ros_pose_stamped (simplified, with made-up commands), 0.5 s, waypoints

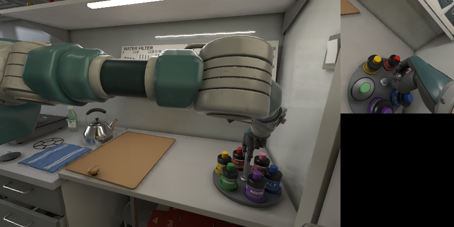R 453 -612 982, -1 0 -100, 100 3 -1, 16, tips 15 30 124, 24 60 126, 6 62 126, -9 40 59, -21 40 53. Base. Camera -174 -502 1303, 92 29 -27, 31 -95 0
pose: {position: {x: 0.4530, y: -0.6118, z: 0.9815}, orientation: {x: -0.696, y: -0.718, z: 0.001, w: 0.003}}
gripper: {position: 0.0157}
thumb: {thumb_x: 0.0148, thumb_y: 0.0304, thumb_z: 0.1244}
index: {index_x: 0.0242, index_y: 0.0605, index_z: 0.1255}
middle: {middle_x: 0.0059, middle_y: 0.0617, middle_z: 0.1256}
ring: {ring_x: -0.0094, ring_y: 0.0403, ring_z: 0.0590}
little: {little_x: -0.0214, little_y: 0.0403, little_z: 0.0533}
base: {forward: 0.0000, left: 0.0000, turn_left: 0.000}

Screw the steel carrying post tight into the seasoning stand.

pose: {position: {x: 0.4530, y: -0.6113, z: 0.9816}, orientation: {x: -0.483, y: -0.875, z: -0.001, w: 0.003}}
gripper: {position: 0.0249}
thumb: {thumb_x: 0.0148, thumb_y: 0.0274, thumb_z: 0.1244}
index: {index_x: 0.0243, index_y: 0.0667, index_z: 0.1255}
middle: {middle_x: 0.0059, middle_y: 0.0668, middle_z: 0.1255}
ring: {ring_x: -0.0094, ring_y: 0.0388, ring_z: 0.0627}
little: {little_x: -0.0215, little_y: 0.0403, little_z: 0.0558}
base: {forward: 0.0006, left: 0.0003, turn_left: 0.000}
